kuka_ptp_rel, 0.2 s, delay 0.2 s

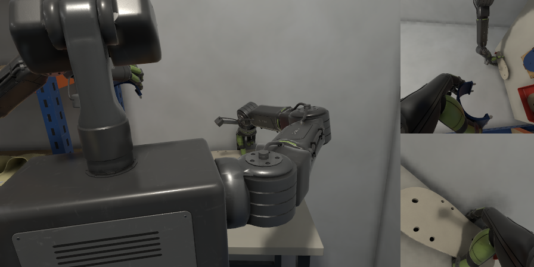R joints 90 42 -99 61 -106 49 -145, 683 -340 824, 2 0 -100, 99 -13 2, 91, tips 15 -6 124, 23 101 125, 6 100 125, -10 40 66, -22 39 60. L joints 101 34 -52 124 66 -83 1, 433 39 1161, 78 5 -62, -23 95 -20, 85, tips 15 4 124, 21 -97 126, 4 -95 125, -12 -92 122, -28 -93 108. Torso joints 299. Base. Camera -355 -93 1299, 94 -8 -33, -11 -99 -8

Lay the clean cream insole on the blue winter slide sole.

R: PTP_REL {A1 0.05, A2 -0.06, A3 0.02, A4 -0.07, A5 0.04, A6 0.07, A7 -0.05}
R: GRIP(75.6)
R: SET_thumb({thumb_x 0.1, thumb_y 14.8, thumb_z 1.4})
R: SET_index({index_x 0.1, index_y -7.5, index_z 0.6})
R: SET_middle({middle_x 0.0, middle_y -3.5, middle_z 0.0})
R: SET_ring({ring_x 0.1, ring_y 0.0, ring_z -2.0})
R: SET_little({little_x 0.3, little_y 0.0, little_z -2.1})
L: GRIP(69.6)
